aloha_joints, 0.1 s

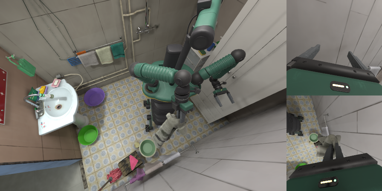R joints 66 34 125 83 134 -90 -66, 460 -92 1431, 46 13 -88, 80 37 48, 11. L joints 102 43 -2 145 88 86 -10, 263 475 1101, 98 19 -10, 18 -98 -4, 110. Torso joints 737. Base. Camera 620 -319 2070, -45 4 -89, 7 100 1
[1.772, 0.746, -0.036, 2.525, 1.541, 1.495, -0.173, 1.00, 1.150, 0.592, 2.180, 1.456, 2.338, -1.569, -1.160, 0.10, 0.737, 0.000, 0.000, 0.000]

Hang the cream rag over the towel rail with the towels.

[1.776, 0.741, -0.039, 2.539, 1.536, 1.498, -0.185, 1.00, 1.168, 0.607, 2.197, 1.465, 2.333, -1.571, -1.167, 0.06, 0.737, 0.005, 0.046, 0.091]
